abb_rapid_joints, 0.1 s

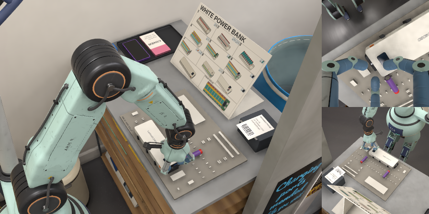R joints 2 20 123 17 30 -48, 383 22 47, 0 14 -99, 86 51 7, 33, tips 0 -24 133, 22 12 133, -21 12 132. Torso joints 275. Base. Camera 40 -531 1062, 32 59 -74, 88 -48 0
MoveAbsJ [1.9,20.4,123.1,16.5,29.9,-47.5], vmax, fine, tool0;
g_MoveTo 33.1;
Set_thumb [0.0,-24.4,132.7];
Set_index [21.5,12.2,132.6];
Set_middle [-21.3,12.1,132.4];
Set_torso [274.7];
Set_base [0.0,0.0,0.0];

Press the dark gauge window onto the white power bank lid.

MoveAbsJ [1.7,21.0,123.1,16.7,29.4,-47.6], vmax, fine, tool0;
g_MoveTo 32.9;
Set_thumb [0.0,-24.4,132.0];
Set_index [21.3,13.0,132.3];
Set_middle [-20.7,12.6,131.8];
Set_base [0.2,0.0,0.0];
